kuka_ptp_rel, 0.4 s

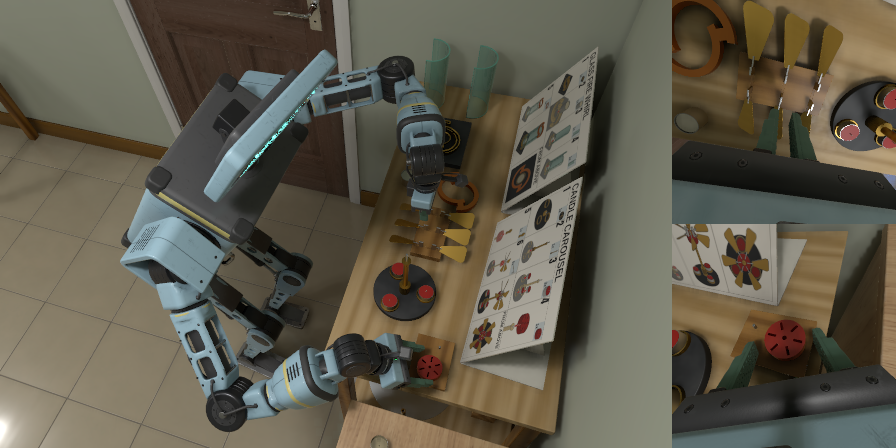R joints 71 37 -30 106 -132 69 8, 639 -206 48, 65 38 -65, 50 -86 0, 72. L joints 129 37 -88 101 -87 94 -112, 529 166 104, 4 0 -100, 7 -100 0, 15. Torso joints 320. Base. Camera 706 -661 1311, -26 49 -83, 92 37 -7

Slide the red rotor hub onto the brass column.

R: PTP_REL {A1 0.66, A2 -2.51, A3 -1.60, A4 -4.57, A5 -1.47, A6 -2.46, A7 -1.67}
